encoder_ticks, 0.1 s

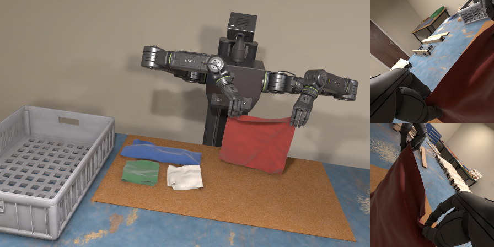R joints 114 36 -93 111 87 -56 38, 492 4 253, 10 10 -99, 70 70 14, 0, tips 15 39 102, 17 51 104, 2 38 105, -11 40 102, -24 41 91. L joints 110 70 -87 117 88 -65 30, 500 229 252, 11 -11 -99, -92 37 -14, 0, tips 12 -33 105, 18 -41 105, 3 -39 106, -10 -38 103, -23 -40 92. Torso joints 619. Base. Camera 1856 -92 807, -91 -6 -41, -11 99 10
3351,2452,993,3307,3034,1414,2477,0,15,39,102,17,51,104,2,38,105,-11,40,102,-24,41,91,3304,2842,1058,3379,3052,1313,2389,0,12,-33,105,18,-41,105,3,-39,106,-10,-38,103,-23,-40,92,619,0,0,2048

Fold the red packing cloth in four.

3319,2436,977,3253,3024,1440,2434,0,15,51,96,17,42,101,4,32,102,-10,40,102,-23,41,91,3270,2812,1044,3328,3030,1349,2367,0,15,-57,95,16,-27,99,4,-33,103,-10,-39,103,-23,-40,92,619,0,0,2048
